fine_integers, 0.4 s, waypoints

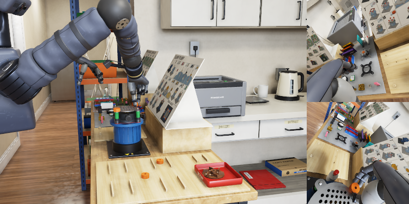R 530 -57 192, 2 3 -100, 66 75 4, 17, tips 12 29 124, 24 62 125, 6 60 125, -10 42 56, -22 41 51. L 472 303 240, 0 0 -100, -100 0 0, 96, tips 15 12 123, 21 -106 124, 4 -106 125, -13 -107 122, -28 -104 102. Base. Camera -62 -1149 446, 52 83 -20, 85 -53 -1
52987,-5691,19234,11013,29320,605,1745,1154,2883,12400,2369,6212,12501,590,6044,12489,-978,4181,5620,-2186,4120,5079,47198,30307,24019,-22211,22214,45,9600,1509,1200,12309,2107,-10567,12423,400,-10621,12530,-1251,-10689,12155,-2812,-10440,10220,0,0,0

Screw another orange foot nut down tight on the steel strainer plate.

52778,-5615,19222,16056,26766,529,281,2010,4096,12094,2256,5580,12297,591,5633,12285,-983,4290,5564,-2129,4067,5103,47148,30493,23992,-22217,22216,10,9600,1510,1197,12310,2107,-10566,12423,400,-10620,12530,-1251,-10689,12155,-2812,-10440,10220,-5,16,5
